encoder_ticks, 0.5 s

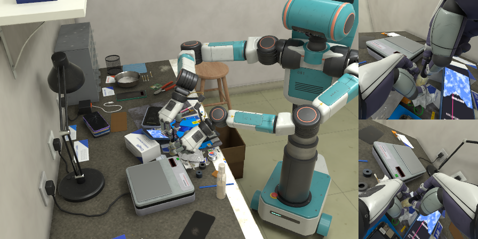R joints 69 78 -57 111 57 -70 51, 550 -404 102, 0 0 -100, 96 -27 0, 7, tips 15 36 122, 23 61 123, 6 56 122, -8 29 64, -17 31 57. L joints 76 -19 -88 62 16 -49 126, 556 -397 44, 9 -76 -64, -99 -12 0, 23, tips 15 -25 122, 24 -63 123, 7 -62 123, -8 -29 65, -17 -31 57. Torso joints 261. Camera 1482 228 909, -70 -45 -55, -51 86 -5
2830,2935,1395,3312,2701,1251,2626,7,15,36,122,23,61,123,6,56,122,-8,29,64,-17,31,57,2910,1829,1042,2749,2231,1486,3487,23,15,-25,122,24,-63,123,7,-62,123,-8,-29,65,-17,-31,57,261

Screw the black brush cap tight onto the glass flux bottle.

2882,2748,1381,3250,2541,787,3183,0,16,44,119,23,57,122,6,52,120,-8,29,63,-17,31,58,2910,1828,1042,2750,2231,1485,3487,8,16,-38,119,22,-55,121,6,-57,121,-8,-29,64,-16,-31,58,260
